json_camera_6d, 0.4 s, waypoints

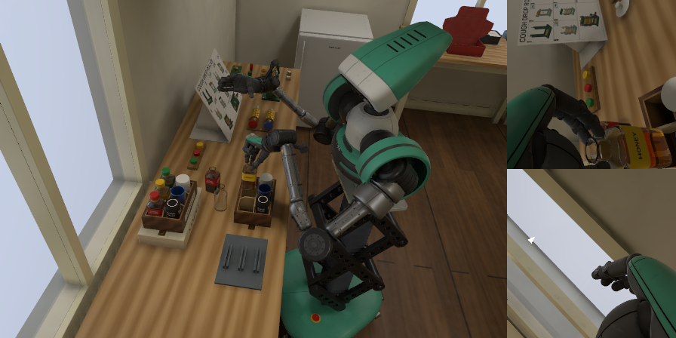R -60 -290 1358, -20 55 -81, -91 -42 -6, 96, tips 15 -12 123, 21 106 124, 4 106 125, -13 107 122, -28 104 102. L -9 -20 1324, -47 72 51, 22 65 -72, 24, tips 15 -24 124, 24 -61 125, 6 -64 125, -10 -42 56, -22 -41 51. Base. Camera 1061, 5 -75 -66
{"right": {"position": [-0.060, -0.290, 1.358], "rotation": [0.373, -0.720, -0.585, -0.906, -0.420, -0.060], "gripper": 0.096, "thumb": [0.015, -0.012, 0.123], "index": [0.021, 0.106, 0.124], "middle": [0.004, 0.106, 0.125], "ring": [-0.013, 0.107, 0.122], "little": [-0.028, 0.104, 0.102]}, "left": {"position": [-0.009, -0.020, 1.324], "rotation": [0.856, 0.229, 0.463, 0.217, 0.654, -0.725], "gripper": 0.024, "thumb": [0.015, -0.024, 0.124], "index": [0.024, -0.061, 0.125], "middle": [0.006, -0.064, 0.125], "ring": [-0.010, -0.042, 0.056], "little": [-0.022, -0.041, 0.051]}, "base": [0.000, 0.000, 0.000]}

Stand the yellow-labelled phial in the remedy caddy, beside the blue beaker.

{"right": {"position": [-0.060, -0.290, 1.357], "rotation": [0.373, -0.720, -0.585, -0.906, -0.420, -0.061], "gripper": 0.096, "thumb": [0.015, -0.012, 0.123], "index": [0.021, 0.106, 0.124], "middle": [0.004, 0.106, 0.125], "ring": [-0.013, 0.107, 0.122], "little": [-0.028, 0.104, 0.102]}, "left": {"position": [-0.010, 0.013, 1.351], "rotation": [0.869, 0.246, 0.429, 0.173, 0.662, -0.729], "gripper": 0.009, "thumb": [0.014, -0.037, 0.121], "index": [0.023, -0.055, 0.123], "middle": [0.006, -0.057, 0.123], "ring": [-0.010, -0.043, 0.056], "little": [-0.021, -0.041, 0.051]}, "base": [0.000, 0.000, 0.000]}
